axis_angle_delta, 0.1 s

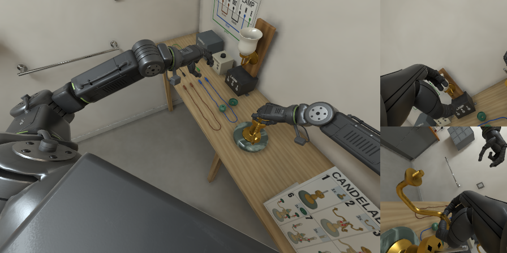R 551 -54 1020, 25 19 -95, -2 98 19, 0, tips 14 31 89, 15 50 93, 6 37 54, -8 30 86, -18 34 44. L 550 187 1181, 43 -31 -85, -76 38 -53, 36, tips 13 -15 104, 20 -64 105, 5 -63 105, -8 -34 55, -18 -33 50. Base. Head 26 57. Camera 118 31 1538, 49 23 -84, 43 -90 0

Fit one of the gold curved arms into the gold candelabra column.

right position: 0.1 0.5 -0.6; rotation: -0.06 -0.36 0.93 4.8; thumb: 0.2 1.0 -0.6; index: 0.1 -0.8 -0.4; middle: 0.0 0.0 0.0; ring: 0.0 0.2 0.2; little: 0.0 0.0 0.0
left position: 0.0 0.0 0.0; gripper: 3.6; thumb: 0.0 0.1 0.0; index: 0.0 -0.1 0.0; middle: 0.0 0.0 0.0; ring: 0.0 0.0 0.0; little: -0.1 0.0 -0.1
base: 0.0 0.0 0.0
